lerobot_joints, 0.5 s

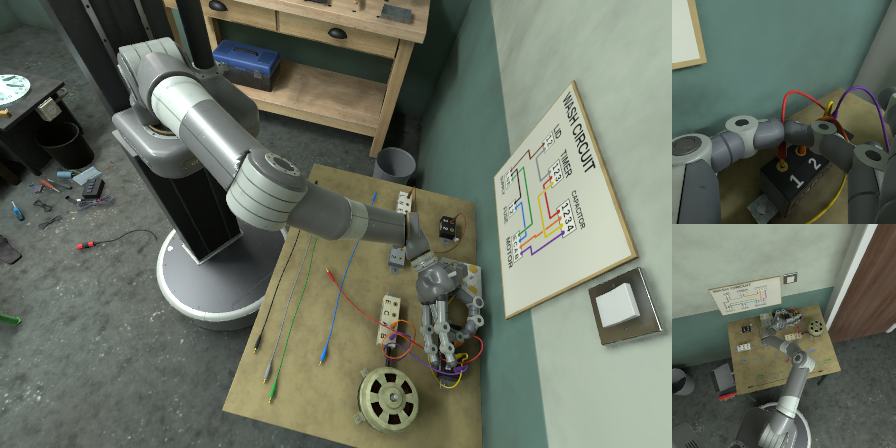R joints 9 84 51 84 45 -91 59, 862 180 77, 95 -24 -22, -23 -97 7, 0, tips 0 -11 158, 30 95 176, 0 7 161, -30 96 176. Torso joints 772. Base. Camera 706 -200 760, -31 45 -84, 71 70 11
{"j1.pos": 9.2, "j2.pos": 84.0, "j3.pos": 50.6, "j4.pos": 83.8, "j5.pos": 45.1, "j6.pos": -91.0, "j7.pos": 59.4, "grip.pos": 0, "thumb_x.pos": 0.0, "thumb_y.pos": -11.2, "thumb_z.pos": 158.1, "index_x.pos": 30.3, "index_y.pos": 95.1, "index_z.pos": 176.0, "middle_x.pos": 0.0, "middle_y.pos": 7.1, "middle_z.pos": 160.7, "ring_x.pos": -30.3, "ring_y.pos": 95.5, "ring_z.pos": 176.0, "t1.pos": 771.9, "forward.pos": 0.0, "left.pos": 0.0, "turn_left.pos": 0.0}

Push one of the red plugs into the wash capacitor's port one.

{"j1.pos": 10.5, "j2.pos": 84.4, "j3.pos": 51.4, "j4.pos": 87.8, "j5.pos": 45.6, "j6.pos": -95.2, "j7.pos": 61.5, "grip.pos": 0, "thumb_x.pos": 0.0, "thumb_y.pos": -0.2, "thumb_z.pos": 151.0, "index_x.pos": 30.3, "index_y.pos": 95.4, "index_z.pos": 175.9, "middle_x.pos": 0.0, "middle_y.pos": -11.5, "middle_z.pos": 148.0, "ring_x.pos": -30.3, "ring_y.pos": 95.8, "ring_z.pos": 175.8, "t1.pos": 772.0, "forward.pos": 0.0, "left.pos": 0.0, "turn_left.pos": 0.0}
